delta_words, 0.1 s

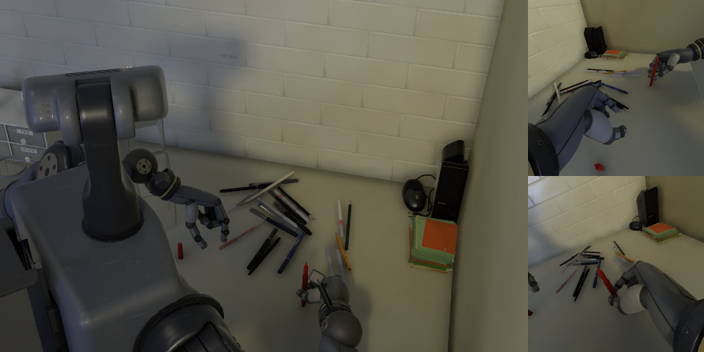R 102 1139 1059, -60 57 56, 68 0 73, 0, tips 15 38 124, 16 58 125, 6 45 63, -10 43 55, -22 42 51. L -94 1101 1169, 26 86 -45, -91 6 -42, 17, tips 15 -24 124, 15 -70 126, 6 -43 74, -10 -40 66, -21 -39 60. Camera 1190, 1 62 78, 100 -1 0

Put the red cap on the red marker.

R right 0t502511497i502489496m500500501r500500500l500500500 L left 37 down 1 away 15 tipaway 7 cw 5 tipleft 4t501500500i500499500m500500500r500500500l500500500
